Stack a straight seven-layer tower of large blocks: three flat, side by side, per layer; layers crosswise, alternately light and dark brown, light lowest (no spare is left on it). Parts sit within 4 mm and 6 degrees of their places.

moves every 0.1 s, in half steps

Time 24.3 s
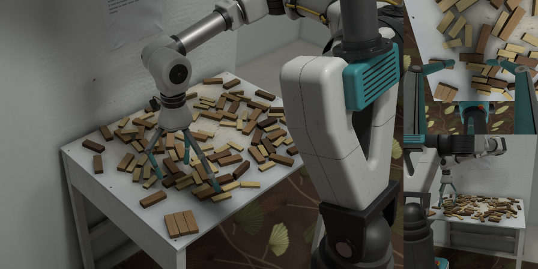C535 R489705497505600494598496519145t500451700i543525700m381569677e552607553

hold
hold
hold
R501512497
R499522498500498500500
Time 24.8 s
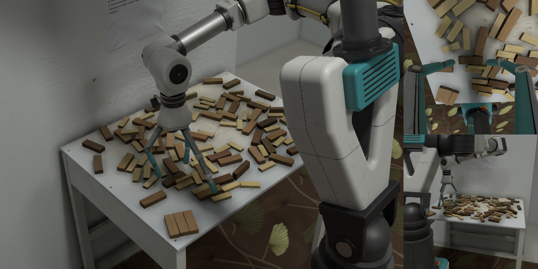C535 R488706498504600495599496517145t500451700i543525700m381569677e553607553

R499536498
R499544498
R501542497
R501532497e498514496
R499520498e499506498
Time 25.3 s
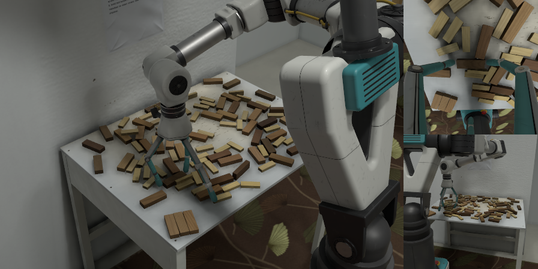C535 R488713498505600495598496517145t500451700i543525700m381569677e552611552

hold
hold
hold
hold
Rt500505500i496498500
hold
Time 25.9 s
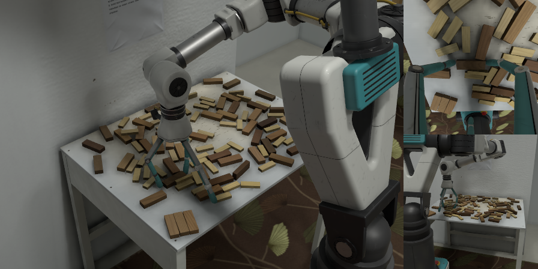C535 R488714498504600495598497517141t500454700i540524700m381569677e552611552

hold
Ri499499499
Rt500502500i498498499
Ri498497499
Rt500503500i497496499
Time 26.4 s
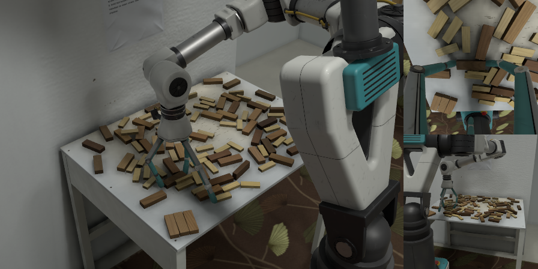C535 R488714498504600495598497517139t500455700i539523699m381569677e552611552

Ri497495499
Rt500503499
Ri497495500
hold
hold
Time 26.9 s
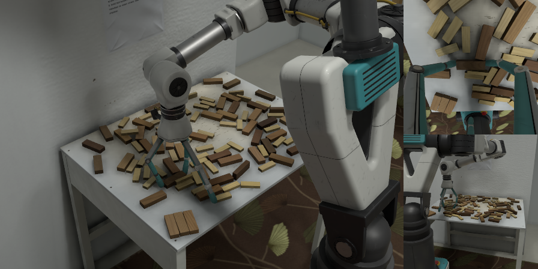C535 R488714498504600495598497517139t500455699i539522699m381569677e552611552

R501468497
R502442495500502500500
R500432479500506500500
R504448457500514500500
R506472413500526500500
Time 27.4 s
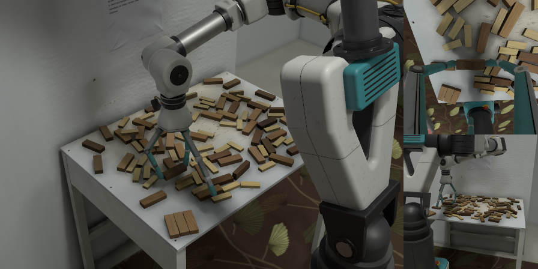C535 R489705494504600494599497513139t500455699i539522699m381569677e552607552

R508488375500540500500
R510498349502548499500e419512455
R511504342499552498500e414518446
R510510366499544498500
R508512400499534498500
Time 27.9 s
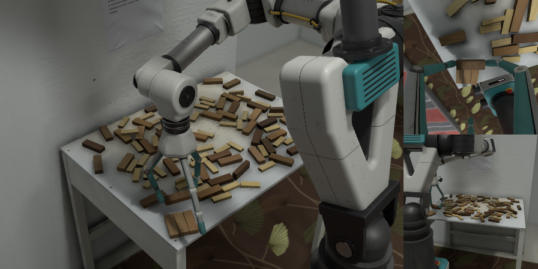C535 R490704467503600493598496483139t500455699i539522699m381569677e537609544

R505510441500520500500
hold
hold
hold
hold
R499508498
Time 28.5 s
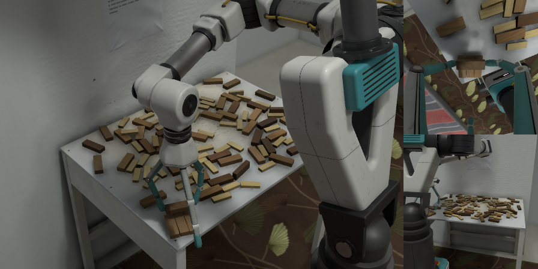C535 R491705462502600493597496477139t500455699i539522699m381569677e533610540

R499516498500502500500
R499526498
R500530500
R500526500
R499520498
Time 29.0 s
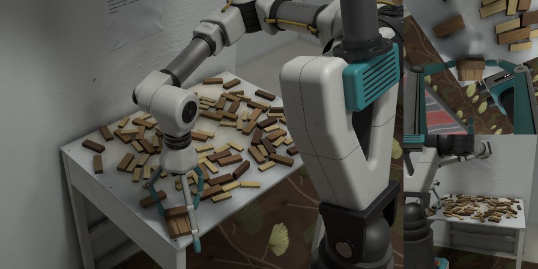C535 R491710462502600493597496476139t500455699i539522699m381569677e533613540

hold
R501506497
hold
hold
Rt500494501i503502500
Rt500490501i504503500
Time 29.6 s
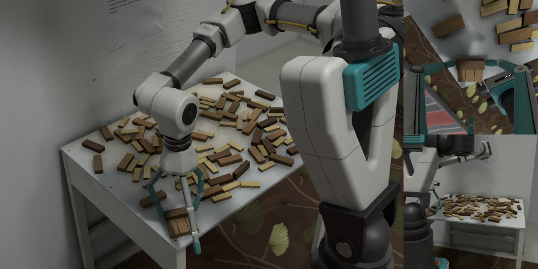C535 R491711462502600493597496476142t500451700i540523699m381569677e533614540

Rt500488501i506503500
Rt500499500i502501500
Rt500505499
Rt500506499i498500500
Rt500503500
Ri499500500
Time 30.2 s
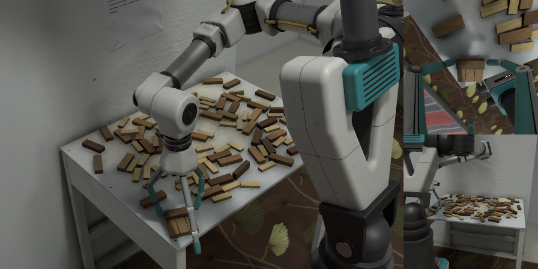C535 R491711462502600493597496476145t500451700i543525699m381569677e533614540

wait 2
R501480497
R503462501
R512454514500494500500
R528466535500488500500
R555482573500474500500
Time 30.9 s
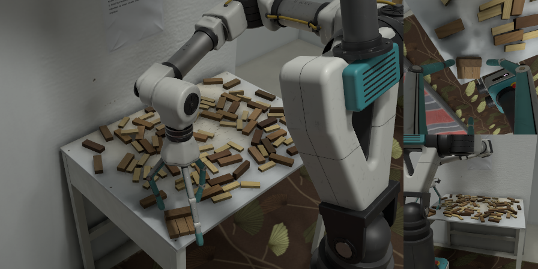C535 R492705464502600493597496478145t500451700i543525699m381569677e536610542

R580492607500462500500e615470575
R600498635500452500500e651466582
R612500649500448500500e674464579
R615500656502446499500e691466568
R619500658502446499500e698468552
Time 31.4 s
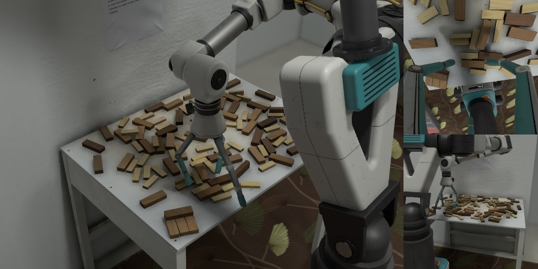C535 R510704490503600494600497508145t500451700i543525699m381569677e564604557

R617502659502444499500e702472534
R617502659501444497500e703476518
R616504660501444497500e696480501
R616506660502444499500e692486485
R611508656502446499500e675492474
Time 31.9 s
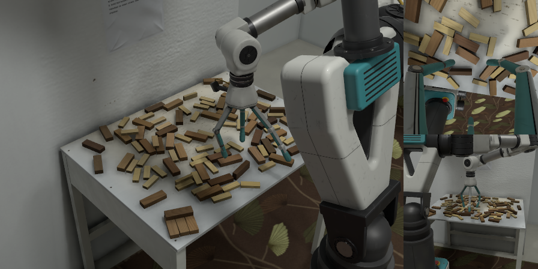C535 R533704522506600496590497544145t500451700i543525699m381569677e603599561

R606508647502448499500e656500466
R587508619502458499500e615500468
R563506589502468499500
R536504551502480499500
hold
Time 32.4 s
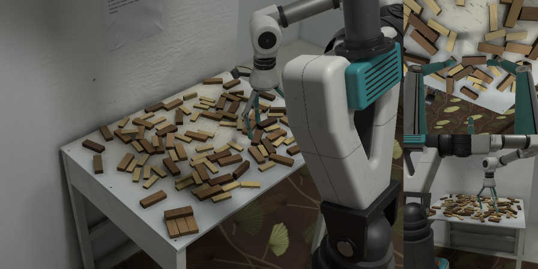C535 R549705545506600498575497566145t500451700i543525699m381569677e626598556

hold
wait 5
R499500498
hold
hold
R499512498
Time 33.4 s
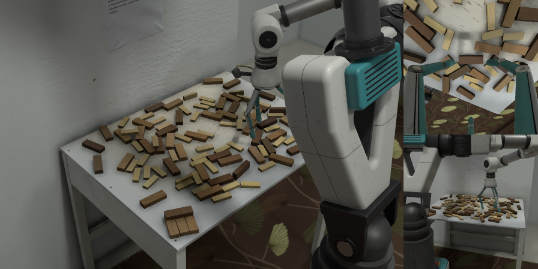C535 R550705546507600498574496568145t500451700i543525699m381569677e627598556

R499524498
R499538498
R497542499
R499540498
R499532498
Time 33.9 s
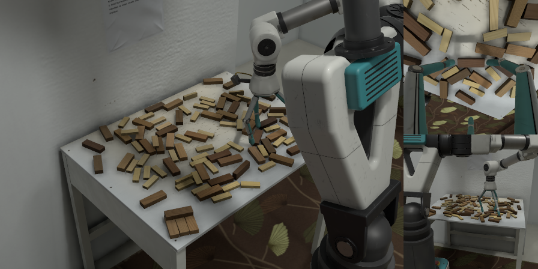C535 R549712546507600498574496568145t500451700i543525699m381569677e624600557

R499520498
hold
hold
hold
hold
Rt500505500i496498500
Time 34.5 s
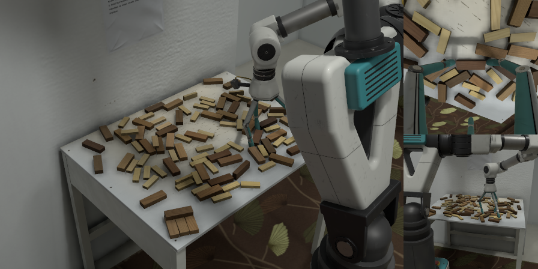C535 R549714547507600498574496568144t500451700i542525699m381569677e623601557

hold
Ri497498500
hold
Ri498498500
Rt500502499i497497500
Rt500503499i496496500
Ri497495500
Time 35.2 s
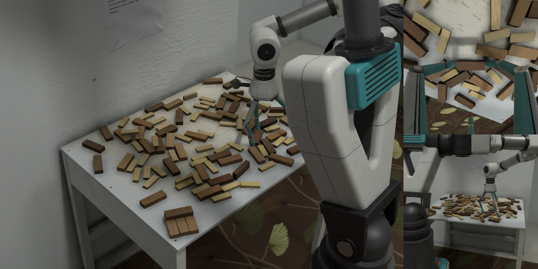C535 R549714547507600498574496568139t500455699i539522700m381569677e623601557

Rt500503500i497495500
R501500497
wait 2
R498468496
R493440488500504500500
R477432462500512500500
R459448429500522500500e464484513
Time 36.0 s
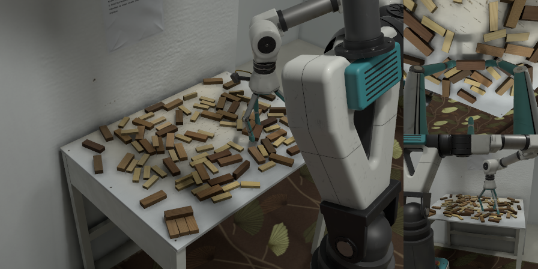C535 R548707545506600498575497566139t500455699i539522700m381569677e625600556

R435472392500532500500e416490525
R416488361499542498500e374496531
R404494343499548498500e343502530
R397498333500550500500
R398500330498552501500
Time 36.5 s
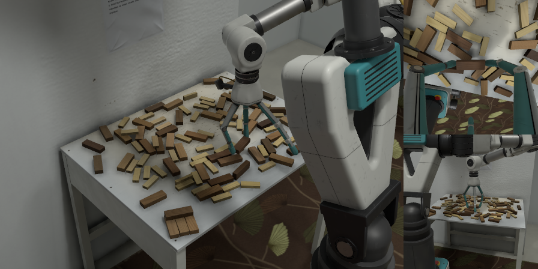C535 R533704520506600497590496544139t500455699i539522700m381569677e601598562

R398502330498552501500e312528492
R398502330498552501500e308530476
R394502332500552500500e306532459
R394504332500552500500e310538443
R395506334499552503500e323542427
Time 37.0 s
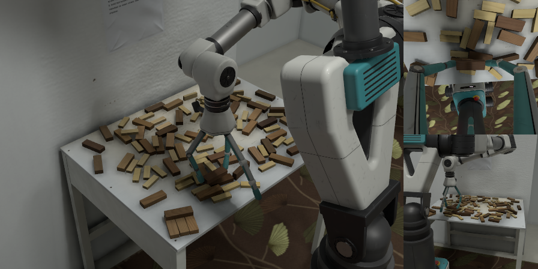C535 R512704487505600495599495511139t500455699i539522700m381569677e561604556

R397508337499552503500e335542416
R402510346499550503500e352540409
R421508374498540501500
R443506406498530501500
R468504445
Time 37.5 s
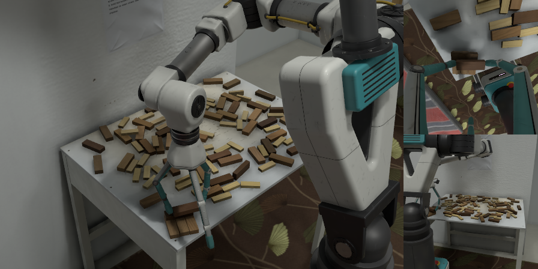C535 R494705459503600493598496480139t500455699i539522700m381569677e532611540

hold
R494502489
hold
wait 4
R502502499
hold
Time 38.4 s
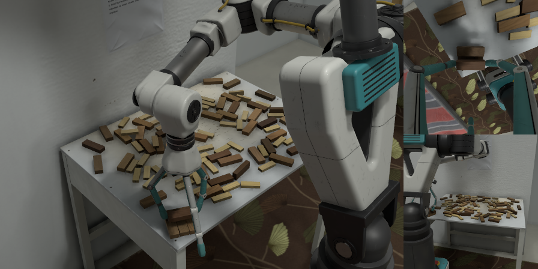C535 R492705456502600493597496477139t500455699i539522700m381569677e530612538

hold
R500510500503502501500
R498518501503504501500
R498526501
R498528501
R499524503
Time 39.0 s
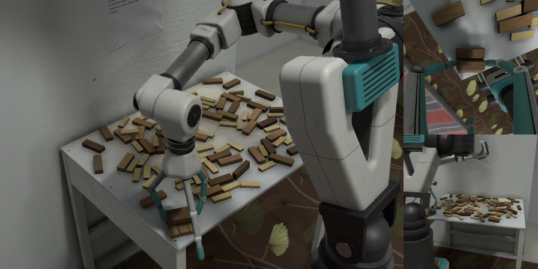C535 R492708456502600493597497475139t500455699i539522700m381569677e530614537

R499520503
hold
hold
hold
hold
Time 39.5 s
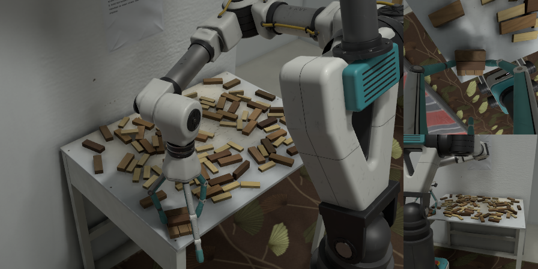C535 R492711457502600494597497475139t500455699i539522700m381569677e530615537

Rt500492500i504502500
Rt500488500i505503500
Rt500486499i507504500
Rt500499500i502501500
Rt500507501i499500500
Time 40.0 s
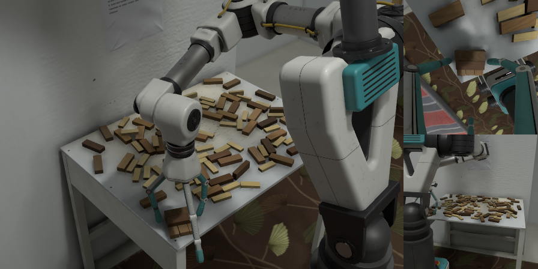C535 R492711457502600494597497475150t500444699i545525700m381569677e530615537

Rt500508501
Rt500504500
Rt500502500
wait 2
R498466517500498500500
R495434541500496500500
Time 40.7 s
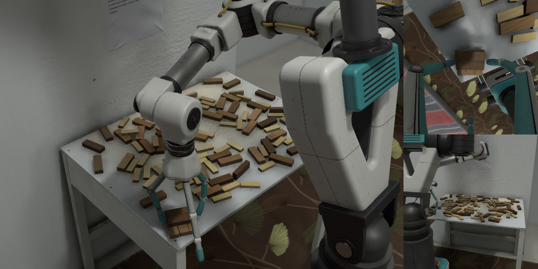C535 R492709458502600494597497476145t500451700i543525700m381569677e531615538

R489424585500490500500
R488442625500486500500
R482468657499482498500
R480486674499480498500e604474562
R481496680500478500500
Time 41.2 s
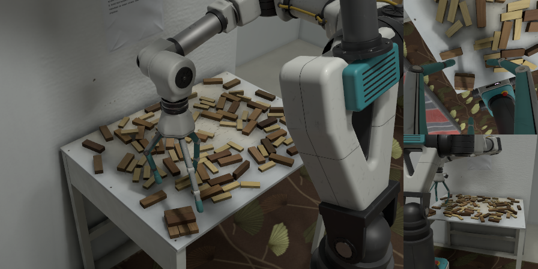C535 R489699484503600493599496486145t500451700i543525700m381569677e546606549

R480500683500478500500
R481502685501478502500
R481504685502478499500
R479508686503478501500
R480516683503478501500
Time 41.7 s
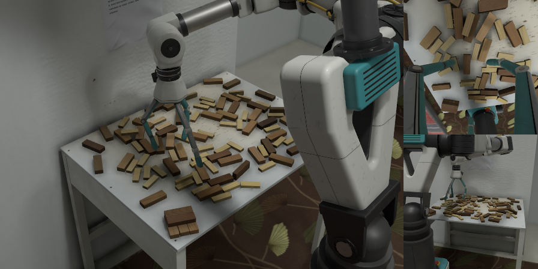C535 R484700521504600493600496501145t500451700i543525700m381569677e561605556

R480524679501478502500
R482530669501480502500
R485528637503484501500e497514499
R490524600503488501500
R495516557
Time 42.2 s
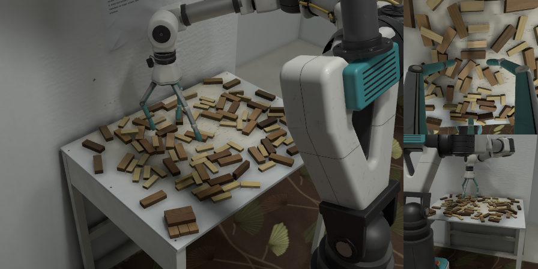C535 R481705550504600494599496512145t500451700i543525700m381569677e564608557

hold
hold
hold
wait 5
R501498497
hold
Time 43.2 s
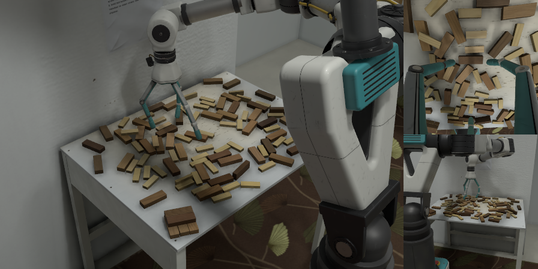C535 R481706552504600494599497513145t500451700i543525700m381569677e564608557

hold
R499510498
R499522498
R499536498
R499544498
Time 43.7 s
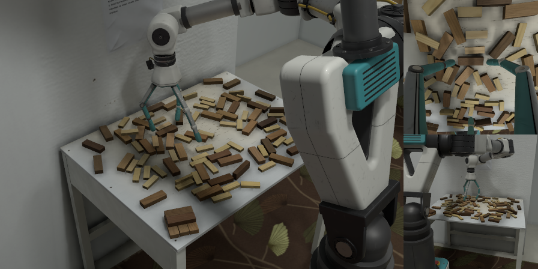C535 R481709552504600494599497513145t500451700i543525700m381569677e564609557

R499540498
R501532497
R502520499
hold
hold
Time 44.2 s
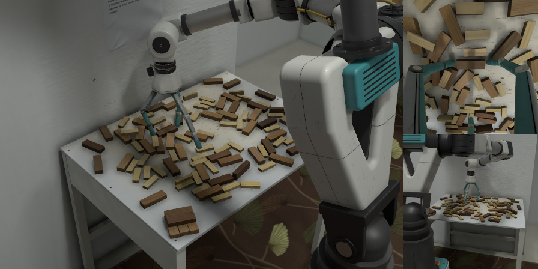C535 R481714552504600494599497513145t500451700i543525700m381569677e563612556

hold
hold
Rt500504500i495497500
hold
hold
Rt500502500
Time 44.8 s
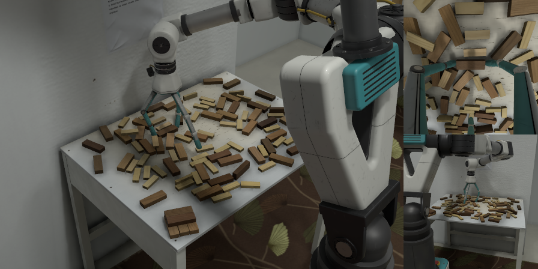C535 R481714552504600494599497513140t500454700i539523700m381569677e563612556

Rt500503499i498499499
Rt500504499i498498499
Ri497497498
Ri497496499
Ri497495499
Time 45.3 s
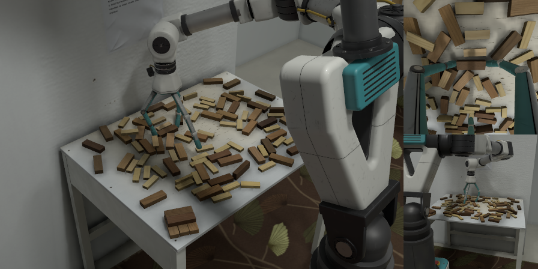C535 R481714552504600494599497513139t500456699i539523699m381569677e563612556

Rt500501500i497494500
hold
hold
R499464494
R501434486
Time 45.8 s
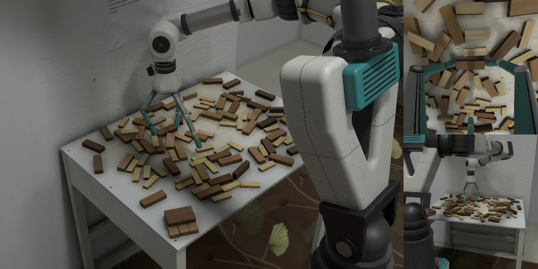C535 R481712552504600494599497513139t500454699i539521699m381569677e563612556

R504422457500504500500
R510440422500508500500
R516468378499512498500
R519486345499516498500e489488497
R523494322499518498500
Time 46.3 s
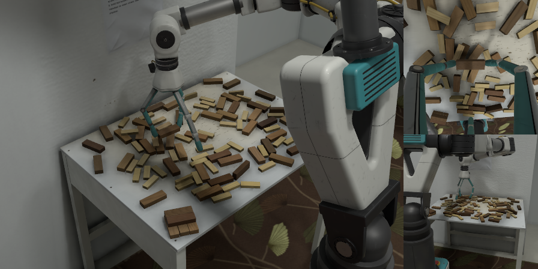C535 R483703533504600494600497506139t500454699i539521699m381569677e565606557

R522498313500520500500
R525500310500520500500
R525502310500520500500
R525502310499520498500e428510471
R525504310499520498500e417512463
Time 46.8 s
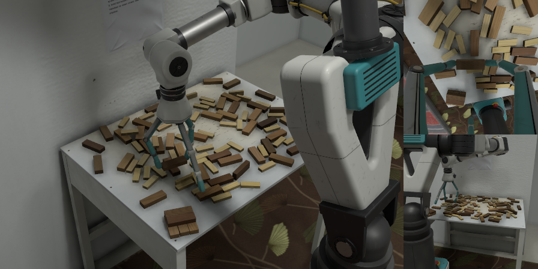C535 R488702496503600494600497493139t500454699i539521699m381569677e555606554

R524508312499520498500e406516453
R524510312497520499500
R523512315498520501500
R522514325498520501500
R518512356500516500500
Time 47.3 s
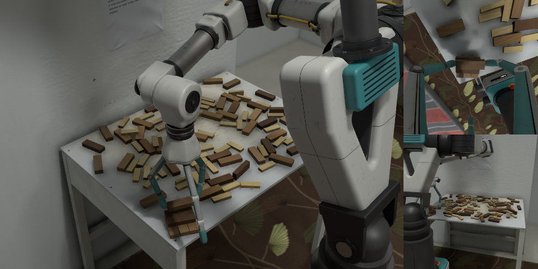C535 R492704460502600494598497480139t500454699i539521699m381569677e535610542

R514510395500512500500
R508506439
hold
R502502490
hold
hold
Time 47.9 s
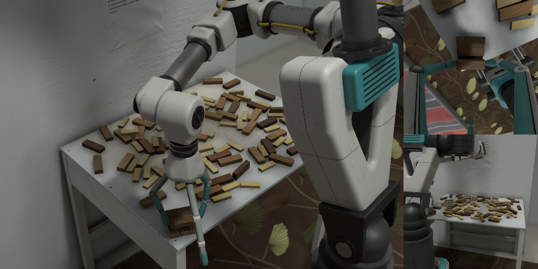C535 R494705450502600493597497476139t500454699i539521699m381569677e527613534

hold
hold
hold
R502504499
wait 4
R499508498
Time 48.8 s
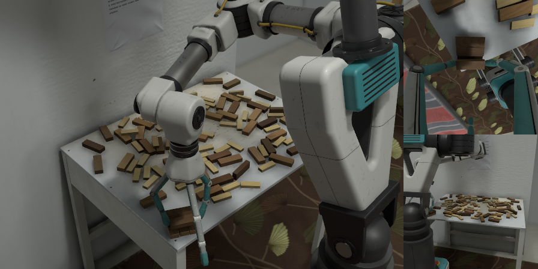C535 R494705450502600493597497476139t500454699i539521699m381569677e527614535

R499514498
R499524498
R499528498
R500526500
R498520501
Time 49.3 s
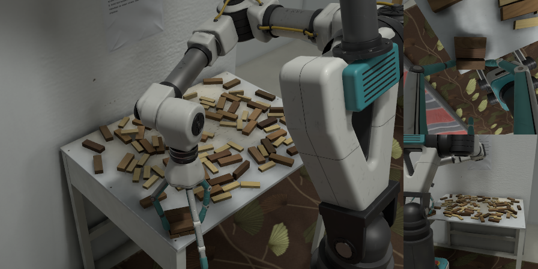C535 R494710450502600493597496476139t500454699i539521699m381569677e527616534

hold
hold
hold
hold
Rt500494500i505503500
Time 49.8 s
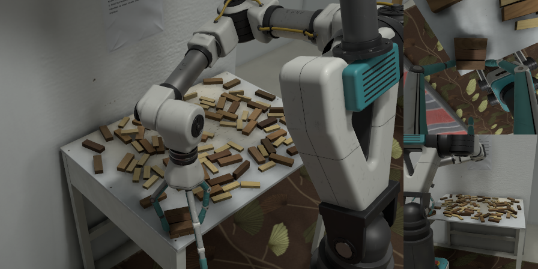C535 R494710451502600493597497476139t500454699i539521699m381569677e527617534

Rt500490500i509505500
Rt500488500i511507500
Rt500499500i502502500
Rt500505500i496499500
Rt500507500i494497500
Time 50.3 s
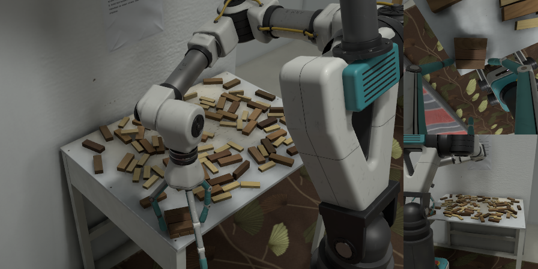C535 R494710451502600493597497476148t500448699i545526699m381569677e527617534

hold
hold
hold
R498480501
R496462509500496500500e506470511
R480456535500484500500
